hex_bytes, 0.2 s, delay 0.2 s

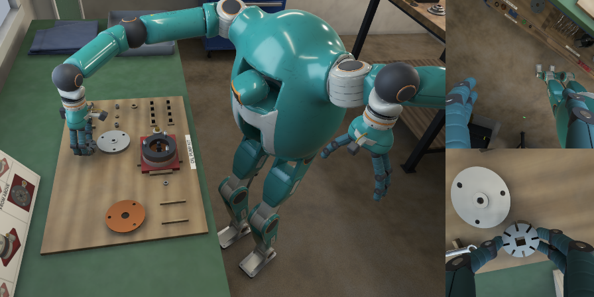R -359 754 766, 1 100 0, 2 0 -100, 47, tips 0 -32 145, 12 32 146, -12 32 146. L 331 557 521, -1 100 -1, -65 0 76, 126, tips 0 75 145, 12 -74 147, -12 -74 147. Base. Camera 822, 5 69 72, 100 -7 0

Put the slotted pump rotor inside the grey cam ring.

9E37EE706800800800BED800800800800800800800800800800800800800800800000800800800800800800800800800800800800
